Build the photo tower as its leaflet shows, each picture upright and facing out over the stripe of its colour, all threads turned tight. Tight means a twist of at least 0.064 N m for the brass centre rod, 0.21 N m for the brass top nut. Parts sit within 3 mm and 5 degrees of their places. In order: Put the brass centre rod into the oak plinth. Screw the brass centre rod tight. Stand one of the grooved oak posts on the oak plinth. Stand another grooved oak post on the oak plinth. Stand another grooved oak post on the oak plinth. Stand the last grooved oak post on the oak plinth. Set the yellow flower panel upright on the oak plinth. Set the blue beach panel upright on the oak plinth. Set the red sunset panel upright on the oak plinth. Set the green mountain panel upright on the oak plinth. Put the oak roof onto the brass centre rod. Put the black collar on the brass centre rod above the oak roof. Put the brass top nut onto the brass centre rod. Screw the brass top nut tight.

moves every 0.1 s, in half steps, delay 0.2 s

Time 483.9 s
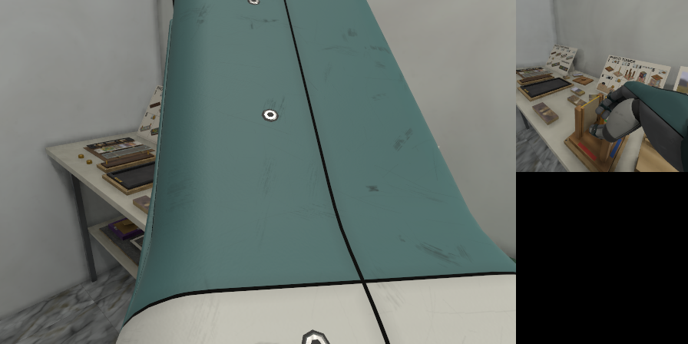C523 R474582420450577540548487587023t515528624i521566625m504566625e497489308

R497498497498508513500
hold
hold
hold
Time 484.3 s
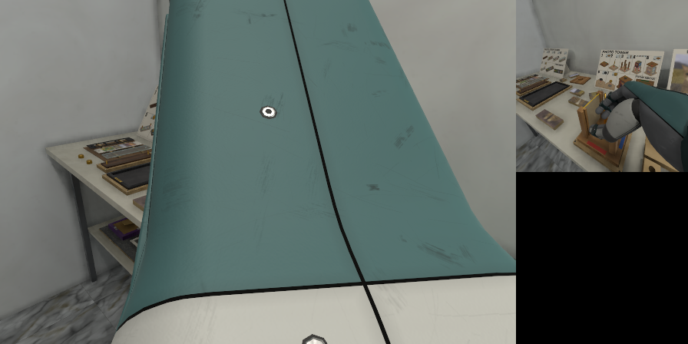C523 R473582420444572542555494583023t515528624i521566625m504566625e497488308

B498500496
B491500484
B481501467
R506500500 B471501451
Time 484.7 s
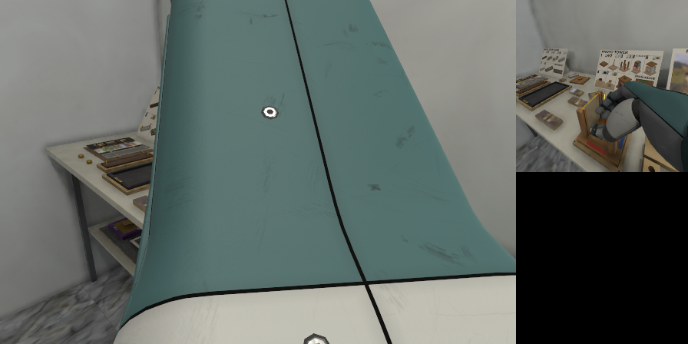C523 R476582420445572543556494583023t515528624i521566625m504566625e499489308

B464502440
R502498499 B460502432
B459503429
B460503432
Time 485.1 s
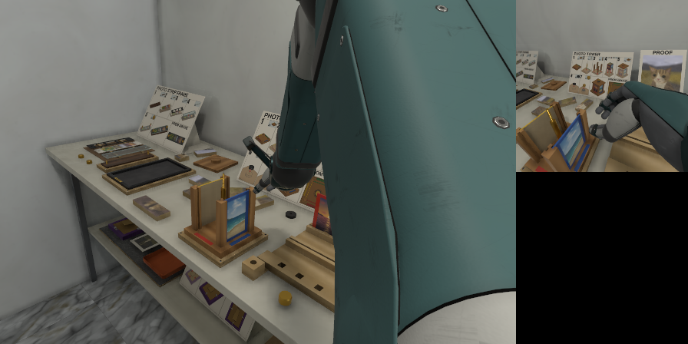C523 R521582422453572551569494572023t515528624i521566625m504566625e525489308

B464502440
R497500499 B471501454
B480501468
B491501483
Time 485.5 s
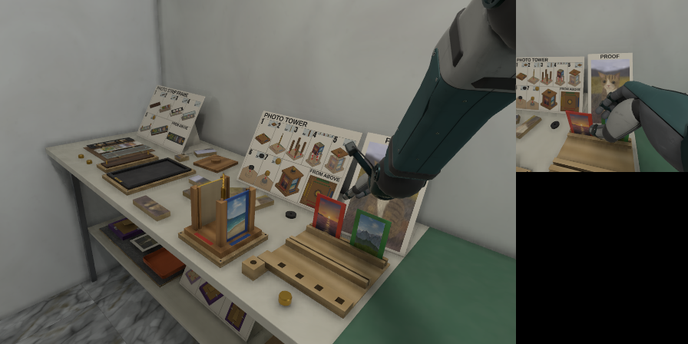C523 R572582415463572559581494558023t515528624i521566625m504566625e552489303

R496500501
hold
hold
hold
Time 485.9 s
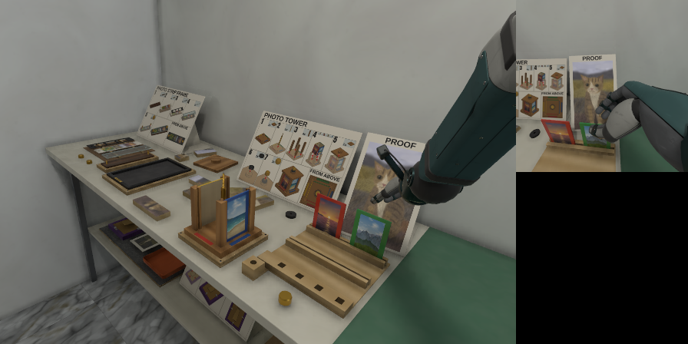C523 R575582414464572560582494557023t515528624i521566625m504566625e556488301

hold
hold
hold
R500500500
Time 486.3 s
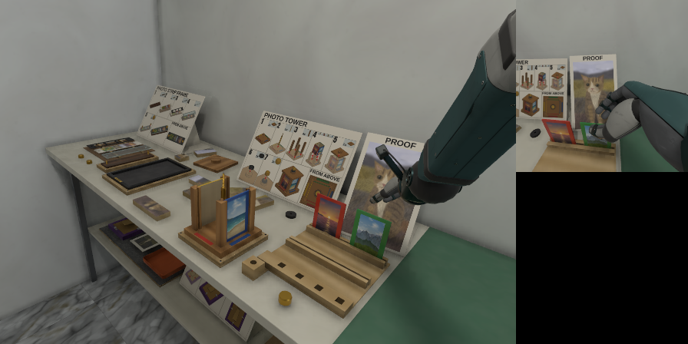C523 R575582414464572560582494557023t515528624i521566625m504566625e556488301

hold
hold
R492504515500498500500 B500500500
R482510535500496500500
R470518558500494500500
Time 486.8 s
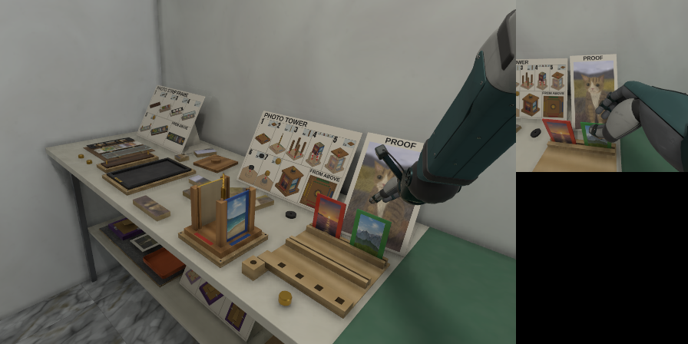C523 R575582414464572560582494557023t515528624i521566625m504566625e556489302

R462524573500492500500
R458526585500492500500
R456526587502492499500
R457524583502492499500
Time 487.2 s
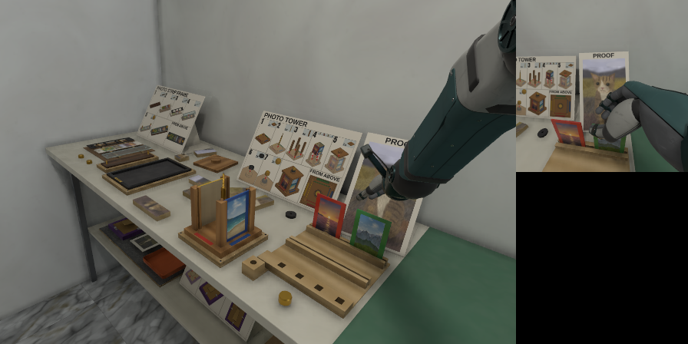C523 R567586429461572557579494562023t515528624i521566625m504566625e553501310

R462522573502492499500
R473516555
R482510537
R491504518502498499500
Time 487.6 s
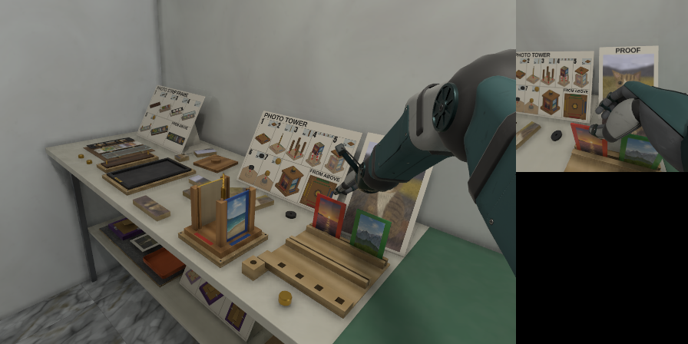C523 R559591444458572555575494566023t515528624i521566625m504566625e550517317

R497500505
hold
hold
R500514500
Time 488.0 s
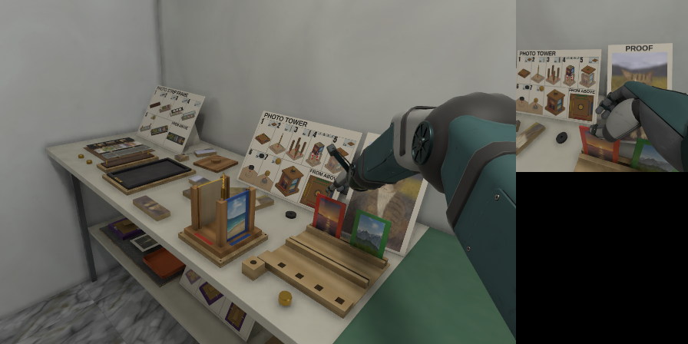C523 R558592447458572555575493566023t515528624i521566625m504566625e550520318

R500530500
R500540500
R500540500
R500536500501502502500
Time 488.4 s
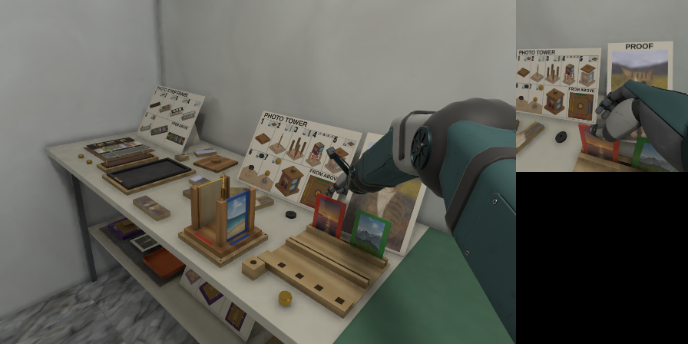C523 R558597447458572555575493566023t515528624i521566625m504566625e550524319

R500530500
R500518500
hold
hold
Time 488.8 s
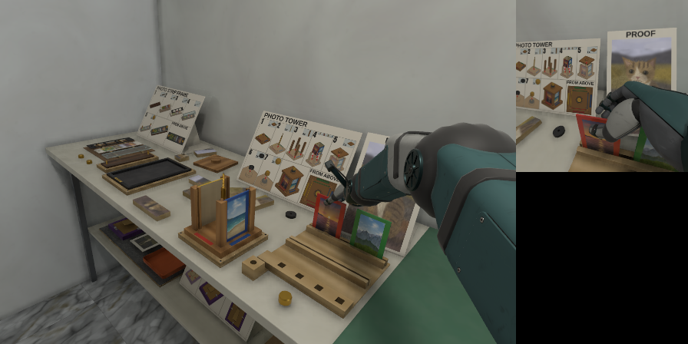C523 R558603447457571555575494566023t515528624i521566625m504566625e550529319

Rt500506500i500497500m500495500
hold
Ri500496500m500495500
Rt500504500i500496500m500495500
Rt500504500m500495500
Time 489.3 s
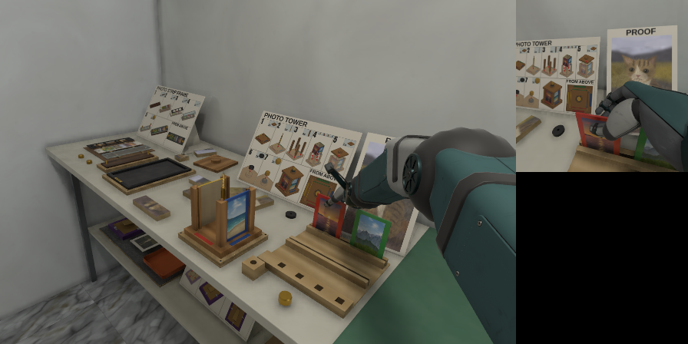C523 R558603447457571556575494566014t515533624i521563625m504561625e550529319

Rt500504500i500496500m500495500
Rt500504500i500496500m500495500
Rt500504500i500496500m500495500
Rt500504500i500496500m500495500
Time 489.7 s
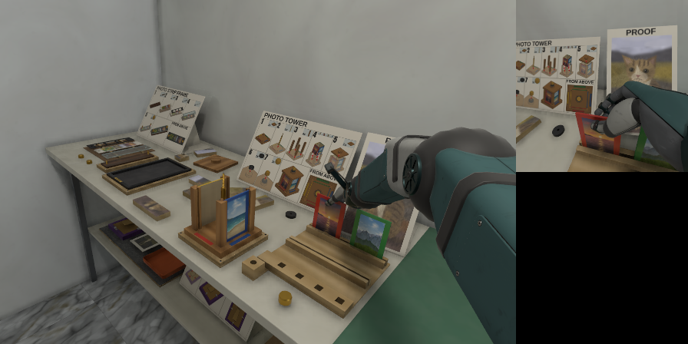C523 R558603447457571556575494566006t515537624i521559625m504556625e550529319

Rt500500499i500496500m501500499
Rt500499499i500496500
Rt500503499i500498500m500497499
Rt501510498i500498499m500495499
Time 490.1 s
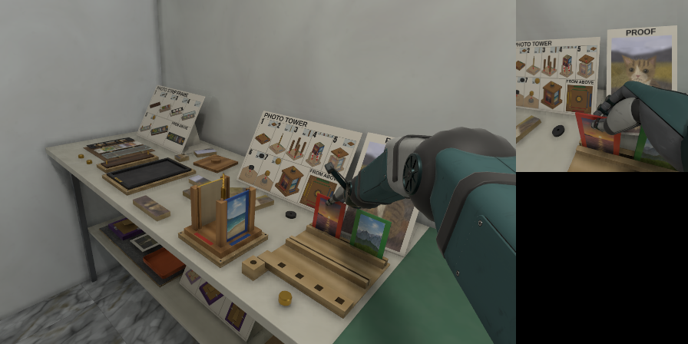C523 R558603447457571556575494566002t515537625i521555625m504554626e550529319

Rt501516495i499495497m500494498
Rt502519494i499491496m501493497
Rt501517494
Rm501492496
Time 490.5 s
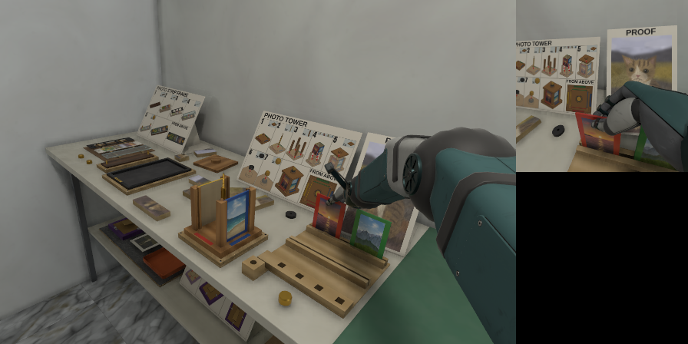C523 R558603447457571556575494566000t515540624i521554625m504554626e550529319

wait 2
R501480497
R500460494
R492446475500500500500
R484446449500498500500
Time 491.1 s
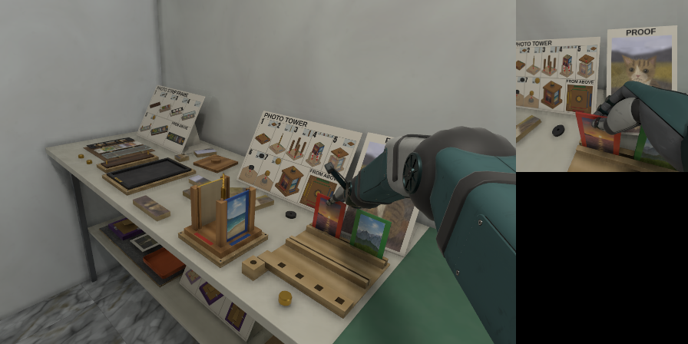C523 R558600447457571556575494566000t515540624i521554625m505554626e550525319

R474444426
R470444413499496498500
R466444408497496499500
R466446406497496499500
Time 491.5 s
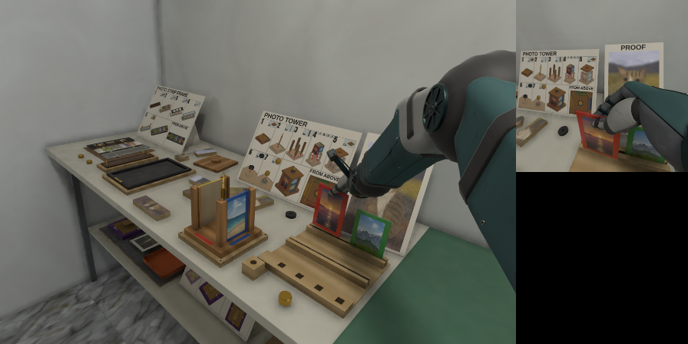C523 R554588432457571556574493567000t515540624i521554625m505553626e548503312

R464446407497496499500
R465446408497496499500
R465446408497496499500
R466446406497496499500
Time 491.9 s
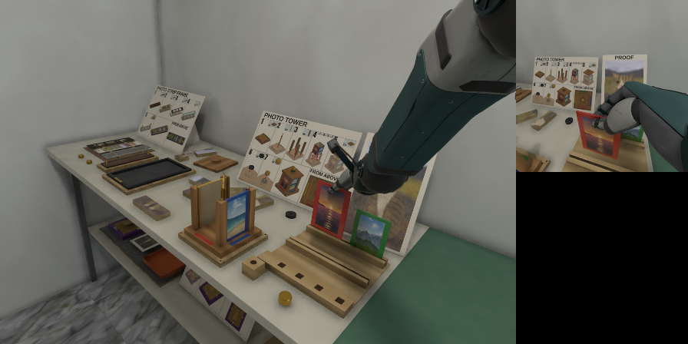C523 R548578415456572554573493568000t515540624i521554625m505553626e545483299

R464446407497494499500
R465446408
R466450414500494500500
R469456424
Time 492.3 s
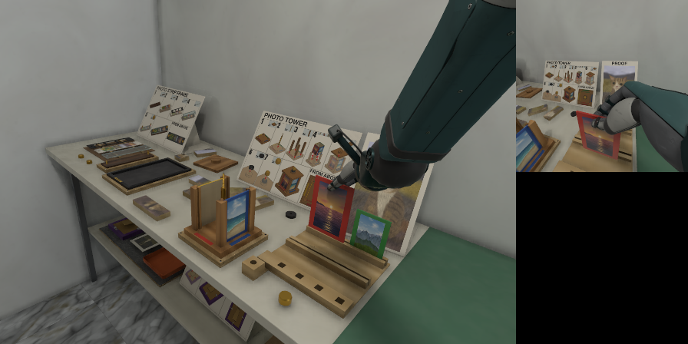C523 R542565393455572552570492571000t515540624i521554625m505553626e542469282

R475466443497496499500
R484478463497496499500t501515494m500491495
R490490482
hold
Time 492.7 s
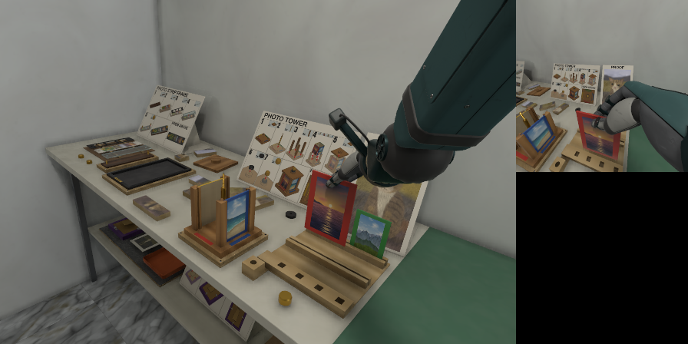C523 R538558381454573551568492572000t515540624i521554625m505553626e541462269

hold
R498498501
hold
B506500499
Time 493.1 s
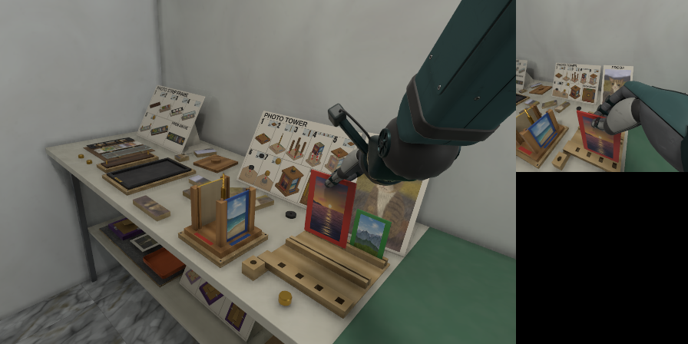C523 R537557379454573551568492573000t516540624i521554625m505552625e540461268

B516500497
B528500494
B539500492
B549499490
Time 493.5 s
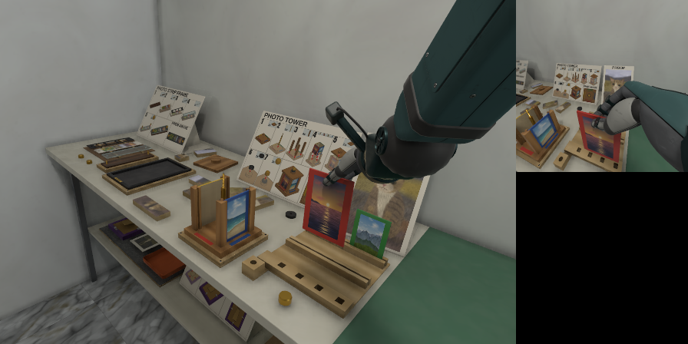C523 R534557381454573551568492573000t516540624i521554625m505552625e535461271

B557499488
B562499488
B566499488
B568499488
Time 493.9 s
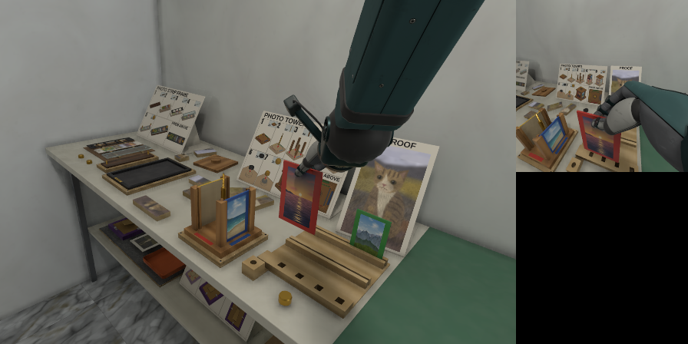C523 R520557393455573552570492571000t516540624i521554625m505552625e517461283

B567499488
B565499489
B560499489
B553499491
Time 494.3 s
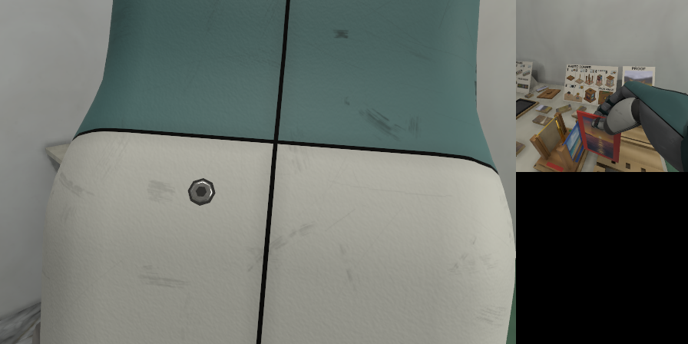C523 R500557411458573554573492568000t516540624i521554625m505552625e495461299

B543500493
B533500495
B523500496
B511500497
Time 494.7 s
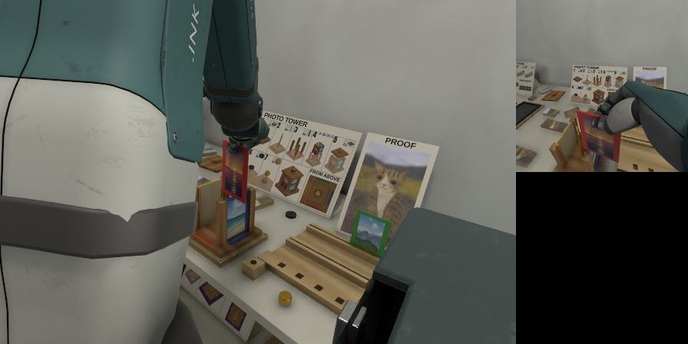C523 R488557421459573555575492566000t516540624i521554625m505552625e481461310

hold
hold
hold
hold
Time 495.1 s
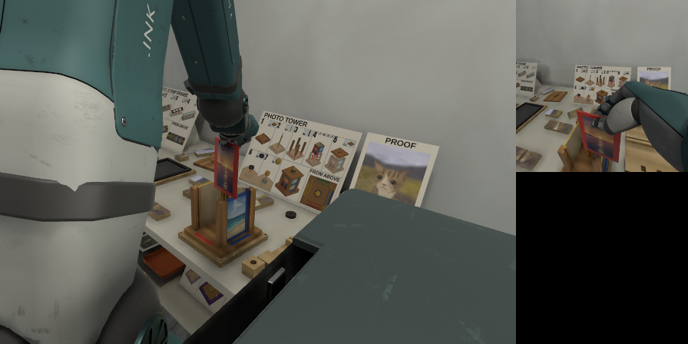C523 R487557423459573555575492566000t516540624i521554625m505552625e478461312

hold
hold
R485504507504498501500
R466508519509494501500t500515494
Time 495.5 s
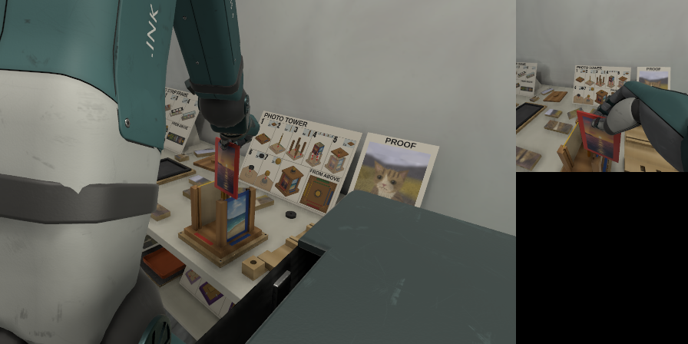C523 R486557423459573555575492566000t516540624i521554625m505552625e479461312

R450512528513492502500
R445514530516492503500
R455518523512494505500
R471520515508496504500
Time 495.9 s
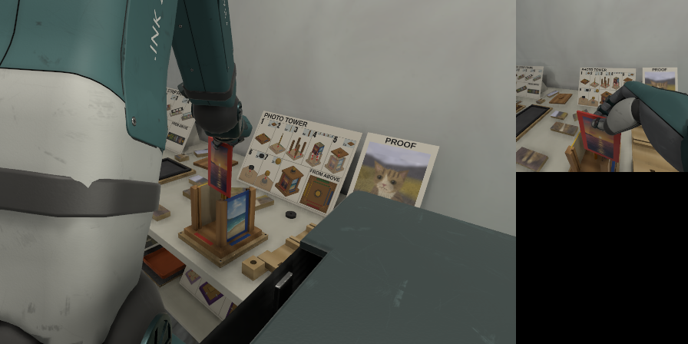C523 R479559428456568558572488568000t516539624i521554625m505552625e477464318

R485512507504498501500
R494504502
hold
hold
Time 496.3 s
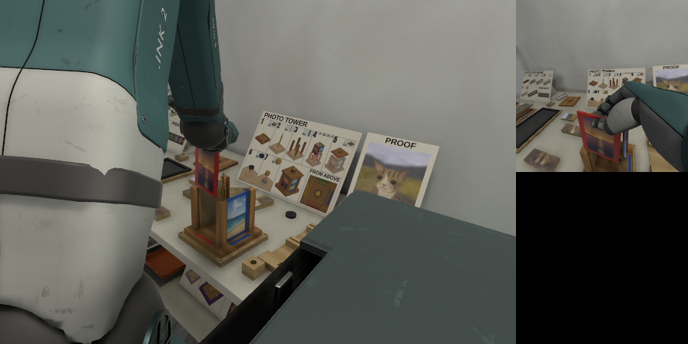C523 R473562430453565560571486569000t516539624i521554625m505552625e476466322

hold
R500500500
R500504500504500499500
R500510500506498498500
R500512500506498498500
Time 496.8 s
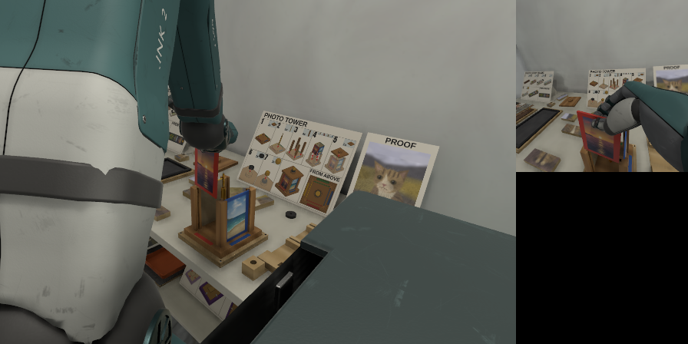C523 R473562430453564561571485569000t516539624i521554625m505552625e476466322

R499508498504500499500
R503504495
R506502494t499515495
R507500496500502500500
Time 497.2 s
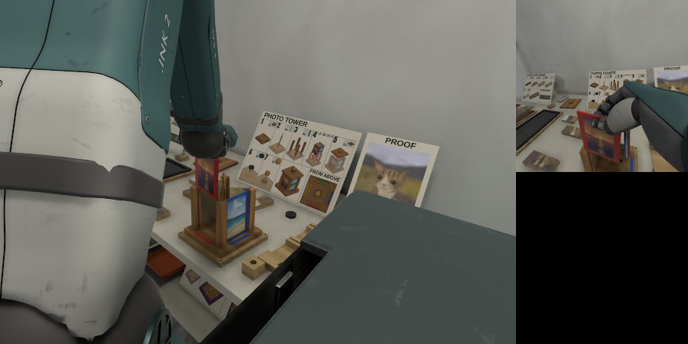C523 R474564430454563563570483569000t516539624i521554625m505552625e476467324

R506500500
R507500502
R508500504
R508498504500502500500
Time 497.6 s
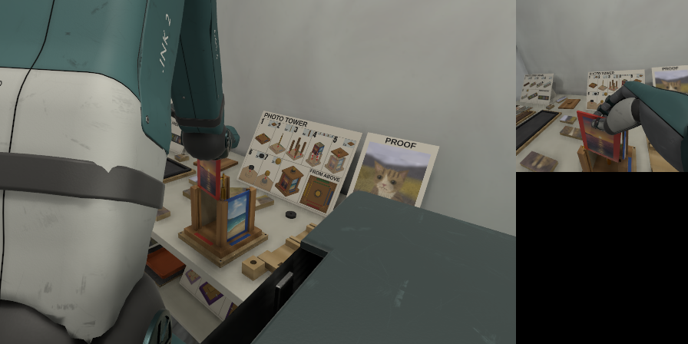C523 R475564430455563563571483568000t515539625i521554625m505552625e477467324

R508498498
R508500493
R503500495497500497500
R494500502494496494500
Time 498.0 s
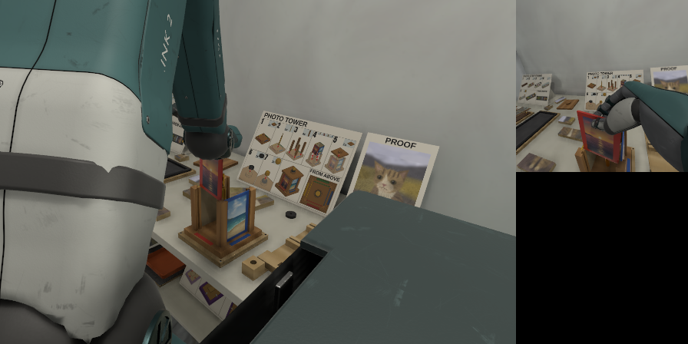C523 R476564430455563564572483568000t515539625i521554625m505552625e477467324

R490500507491494492500
R490500507491494492500
R491500505494496495500
R493502504497498499500
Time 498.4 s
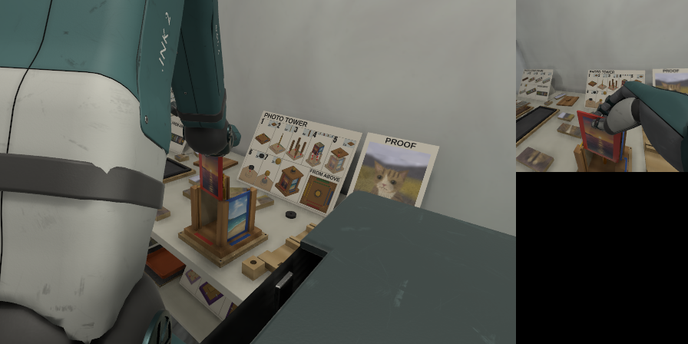C523 R475564430456568559568483571000t515539625i521554625m505552625e477467323

R495504506
R494502506
R493500504500498500500
R493498498
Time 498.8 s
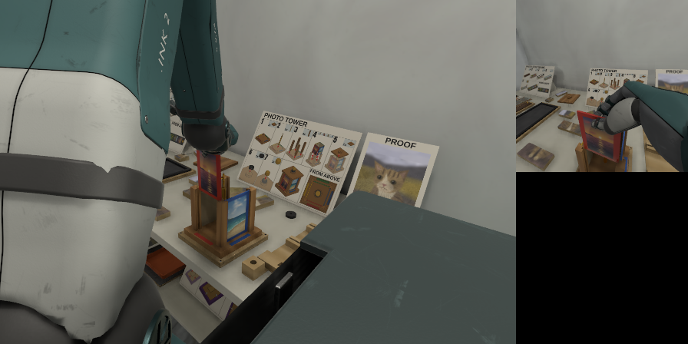C523 R473565431456569557567484572000t515539625i521554625m505552625e476467324

R494498495
R496500495
R497504499
R501506502
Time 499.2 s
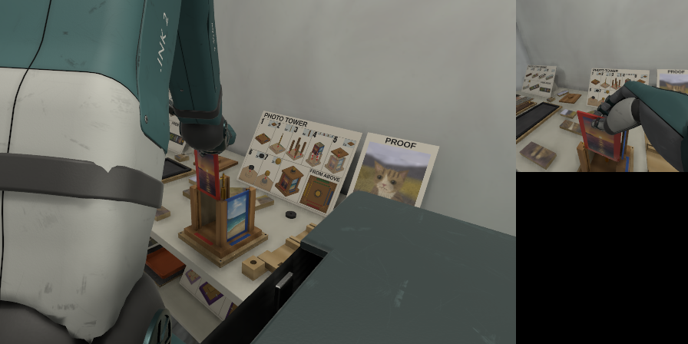C523 R473564431455569557567483573000t515539625i521554625m505552625e476467323

R503506503
hold
hold
hold
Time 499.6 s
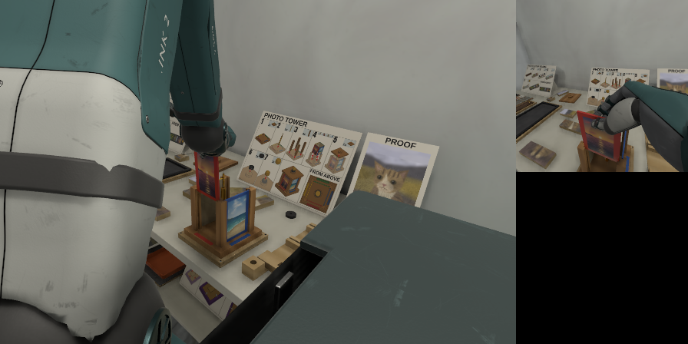C523 R473566431456569557567483572000t515539625i521554625m505552625e476467324

R499484498503500501500
R501472496506502505500
R499478492509504508500
R501494491511504509500
R501500496508504506500
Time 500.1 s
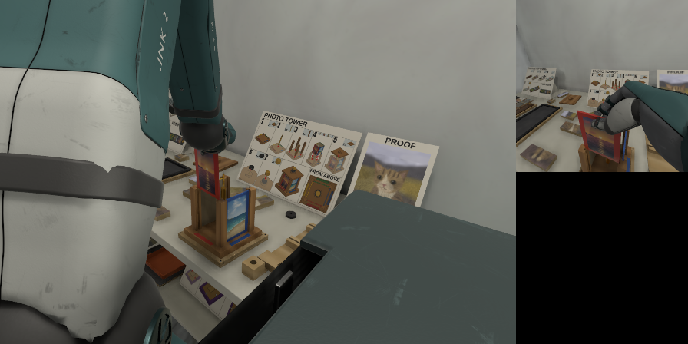C523 R473562430454566560569483571000t515539625i521554625m505552625e476466322

hold
hold
R499500498500500500500
hold
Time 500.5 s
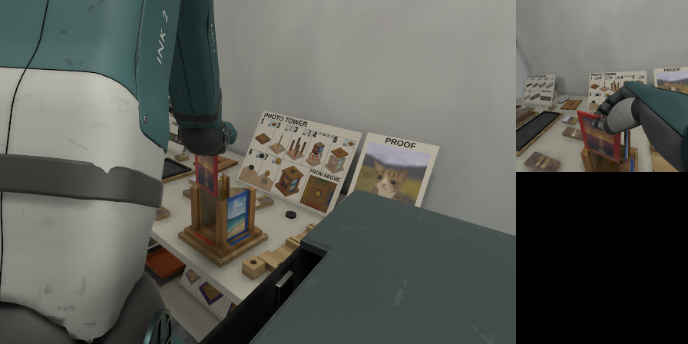C523 R473561430454562563570482569000t515539625i521554625m505552625e476466323

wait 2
R500502500
R501506502
R499510503
R500510500
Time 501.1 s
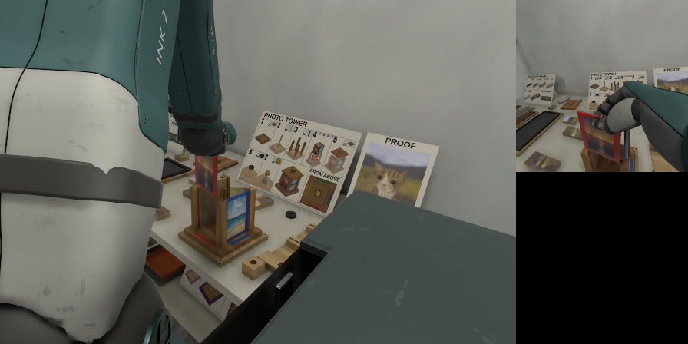C523 R473562430454562563570482569000t515539625i521554625m505552625e476466323

R501506497
R505502496
R506500494
R507500496500502500500
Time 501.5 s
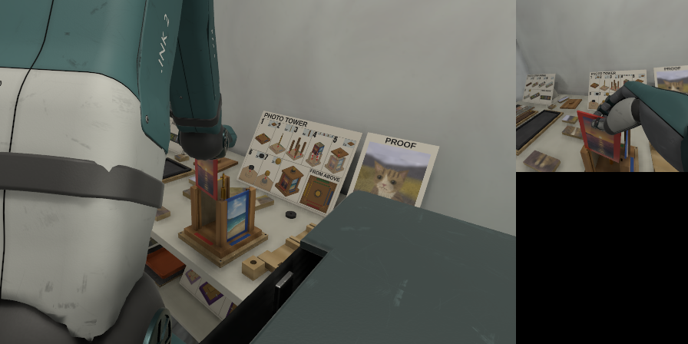C523 R473564430454562563570482569000t515539625i521554625m505552625e476467324

R507500502
R508500504
R506500506
R507500502500502500500
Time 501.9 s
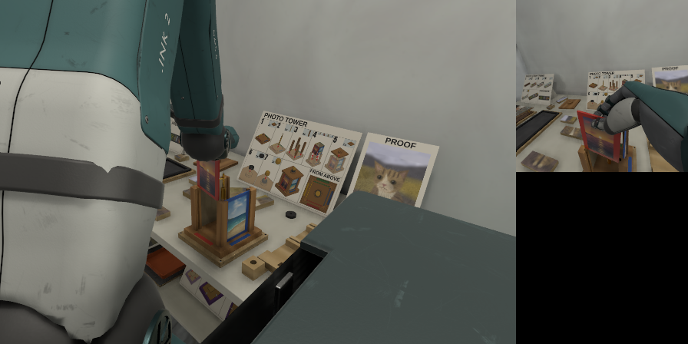C523 R475564429454562563571482568000t515539625i521554625m505552625e477467324

R507500496
R506500492
R501498496499498496500
R494500500496496493500
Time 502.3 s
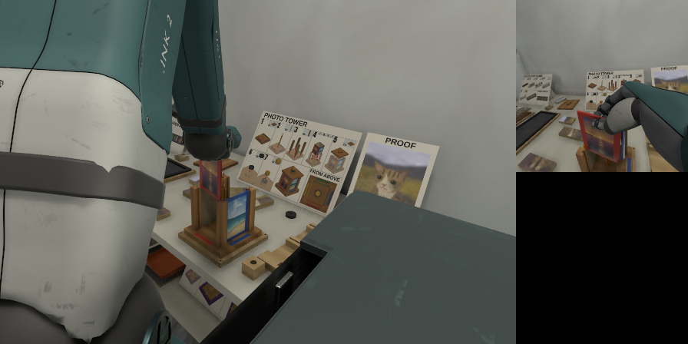C523 R476564429455562564571482568000t515539625i521554625m505552625e477467324

R489500504493494492500
R487500504493494492500
R489500504494494494500
R492502502
